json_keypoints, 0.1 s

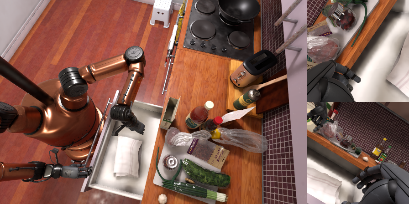R 389 27 902, 9 54 -84, 72 55 42, 36, tips 13 15 104, 18 64 105, 4 64 105, -11 64 103. L 360 325 928, -18 -13 -97, -76 -62 22, 50, tips 8 11 102, 12 -67 105, 5 -37 62, -8 -34 56. Camera 549 261 1833, -29 24 -93, 52 85 6
{"right": {"points": [379.0, -37.6, 1002.7, 369.1, 11.5, 890.1, 409.4, 42.2, 913.8], "thumb": [12.8, 15.3, 104.4], "index": [18.1, 63.9, 105.2], "middle": [3.6, 63.7, 105.1], "ring": [-10.6, 63.7, 102.5]}, "left": {"points": [381.7, 341.4, 1045.1, 333.7, 303.7, 935.9, 387.0, 347.0, 920.2], "thumb": [8.5, 11.4, 102.5], "index": [12.2, -66.8, 104.9], "middle": [5.1, -36.6, 62.1], "ring": [-8.4, -33.7, 55.7]}}

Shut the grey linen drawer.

{"right": {"points": [353.4, -68.5, 983.8, 348.4, -3.3, 879.3, 388.8, 22.4, 908.4], "thumb": [12.4, 15.1, 104.5], "index": [17.9, 64.1, 105.1], "middle": [3.6, 64.0, 105.1], "ring": [-10.6, 63.1, 102.5]}, "left": {"points": [381.8, 341.5, 1045.0, 333.8, 303.9, 935.8, 386.9, 347.1, 920.2], "thumb": [8.4, 11.5, 103.0], "index": [12.2, -66.9, 104.9], "middle": [5.5, -36.6, 62.8], "ring": [-8.4, -33.7, 55.9]}}
